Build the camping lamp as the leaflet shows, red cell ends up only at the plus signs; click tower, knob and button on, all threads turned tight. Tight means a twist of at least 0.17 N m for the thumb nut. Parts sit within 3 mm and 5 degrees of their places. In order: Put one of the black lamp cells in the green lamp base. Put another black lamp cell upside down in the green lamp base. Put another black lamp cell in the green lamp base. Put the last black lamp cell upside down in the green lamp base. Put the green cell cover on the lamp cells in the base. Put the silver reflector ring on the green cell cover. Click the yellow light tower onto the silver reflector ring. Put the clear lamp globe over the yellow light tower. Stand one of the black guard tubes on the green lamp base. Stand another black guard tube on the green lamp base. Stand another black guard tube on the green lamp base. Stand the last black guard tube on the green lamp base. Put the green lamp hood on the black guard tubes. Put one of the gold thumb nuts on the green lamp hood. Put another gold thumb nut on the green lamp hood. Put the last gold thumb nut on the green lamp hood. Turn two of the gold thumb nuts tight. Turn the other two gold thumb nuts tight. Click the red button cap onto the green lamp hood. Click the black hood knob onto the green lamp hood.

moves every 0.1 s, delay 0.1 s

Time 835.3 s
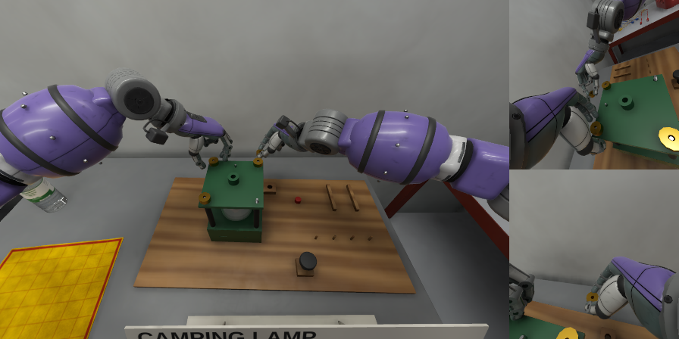C548 R505595354441581503504500600008t516531624i515564625m507544564r490542557e594549283 L474591338500600500417500444042t515481624i524425625m507424626r490460566e400558277 E500547

R498461465500478500500t501514496i502486496r500501499
R497470456499472500500t501516495i502484495
R496480450499469500500r500501500
R495487450500468500500
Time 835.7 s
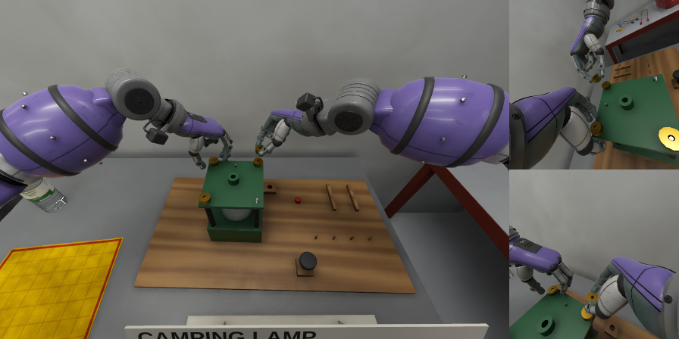C548 R504582336445581481468500595008t516531624i515564625m507545563r490543556e601540279 L474591338500600500417500444042t515481624i524425625m507424626r490460566e400558277 E500547

R495491448500467501500
R495494449499467501500
R495503458499473501500
R496513468499479500500
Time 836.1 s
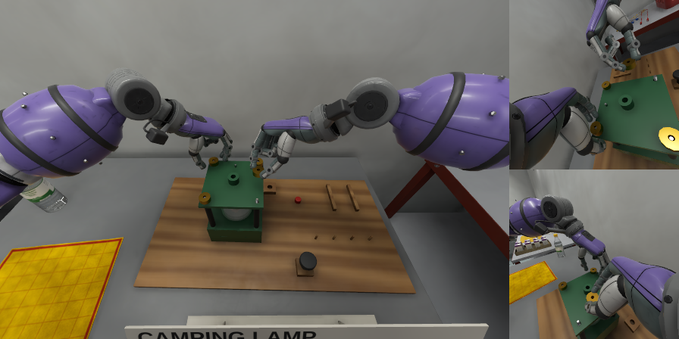C548 R502580313459581458429500570008t516531624i515564625m507545563r490543556e603542277 L474591338500600500417500444042t515481624i524425625m507424626r490460566e400558277 E500547

R498521481499488500500e497510501
R499523493t501514496i502485495
R500516499t501508498i502490497
Rt500506499i501493498
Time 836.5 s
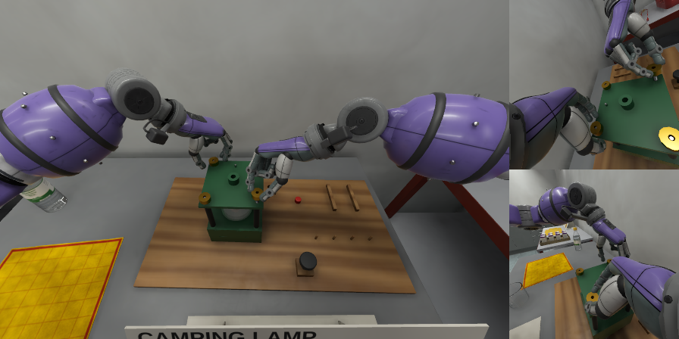C548 R502587310462581455424500565008t516531624i515564625m507545563r490543556e602546276 L474591338500600500417500444042t515481624i524425625m507424626r490460566e400558277 E500547

hold
Rt501507498
hold
hold
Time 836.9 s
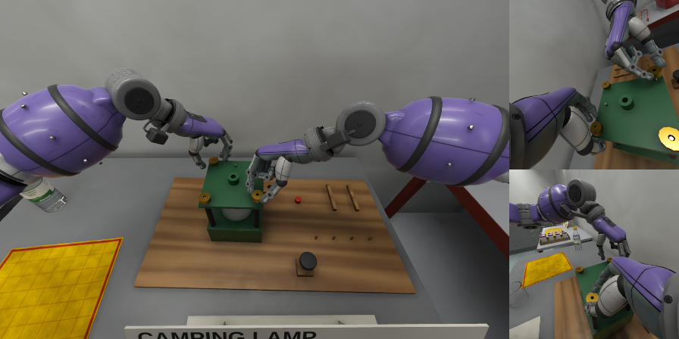C548 R502588310462581455424500565009t516530624i515564625m507545563r490543556e602546276 L474591338500600500417500444042t515481624i524425625m507424626r490460566e400558277 E500547

hold
R500502500501499500500
R500504500502499499500
R499505500
